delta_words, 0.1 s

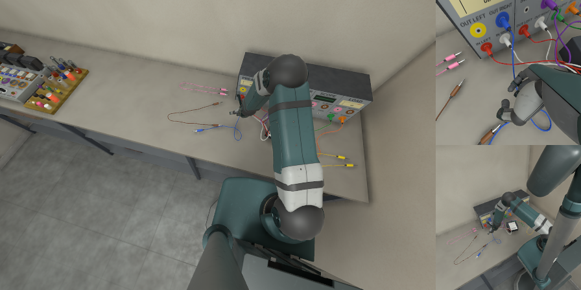R 95 819 575, -64 72 27, 76 54 36, 11, tips 17 28 106, 18 66 108, 6 43 74. Base. Camera 1756, 0 91 41, 100 0 0

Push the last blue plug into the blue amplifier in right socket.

R left 23 down 8 near 10 tipaway 2 ccw 9 tipright 3 open 1t500500500i500499499m500500501 B500500500
